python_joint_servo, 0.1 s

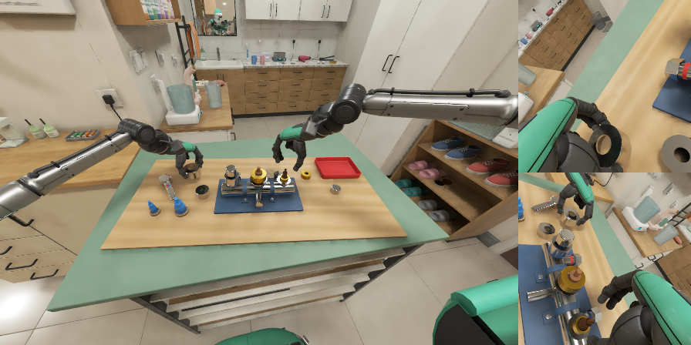R joints 127 63 -123 115 90 -45 18, 500 -182 1020, 1 0 -100, 83 56 0, 44, tips 15 17 125, 24 76 126, 6 76 126, -10 40 66, -21 39 59. L joints 76 37 -71 78 72 -56 3, 626 119 929, -1 -1 -100, -81 59 0, 49, tips 15 -14 124, 24 -79 125, 6 -78 125, -10 -43 56, -22 -42 51. Torso joints 272. Base. Head -11 36. Camera 128 -17 1333, 73 -16 -67, -19 -98 2
right.servo_j([2.224, 1.100, -2.140, 2.006, 1.571, -0.788, 0.313])
right.gripper.move(0.044)
right.move_thumb(0.015, 0.017, 0.125)
right.move_index(0.024, 0.076, 0.126)
right.move_middle(0.006, 0.076, 0.126)
right.move_ring(-0.010, 0.040, 0.066)
right.move_little(-0.021, 0.039, 0.059)
left.servo_j([1.319, 0.644, -1.240, 1.366, 1.255, -0.983, 0.051])
left.gripper.move(0.049)
left.move_thumb(0.015, -0.014, 0.124)
left.move_index(0.024, -0.079, 0.125)
left.move_middle(0.006, -0.078, 0.125)
left.move_ring(-0.010, -0.043, 0.056)
left.move_little(-0.022, -0.042, 0.051)
torso.move(0.272)
base.move(0.000, 0.000, 0.000)
head.move(-0.197, 0.635)

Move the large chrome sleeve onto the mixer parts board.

right.servo_j([2.225, 1.101, -2.139, 2.007, 1.572, -0.789, 0.312])
left.servo_j([1.282, 0.642, -1.259, 1.344, 1.234, -0.926, 0.036])
left.gripper.move(0.034)
left.move_thumb(0.016, -0.032, 0.121)
left.move_index(0.023, -0.069, 0.124)
left.move_middle(0.006, -0.070, 0.124)
left.move_little(-0.021, -0.041, 0.051)
